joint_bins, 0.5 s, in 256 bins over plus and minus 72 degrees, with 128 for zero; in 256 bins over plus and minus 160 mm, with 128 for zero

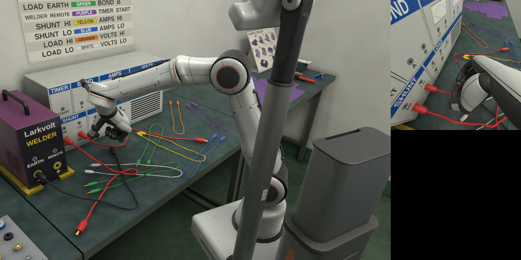R joints -46 19 96 -58 69 125, 593 378 73, 35 38 -86, 39 -89 -23, 16, tips 24 40 155, 25 93 156, 9 61 105, -14 58 92, -30 55 83. Torso joints 370. Base. Camera -485 591 717, 75 -44 -49, -47 -88 8

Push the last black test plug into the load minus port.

117 132 134 106 158 144 30 128 128 128 128 128 128 128 128 128 128 127 129 128 128 128 128 128 128 128
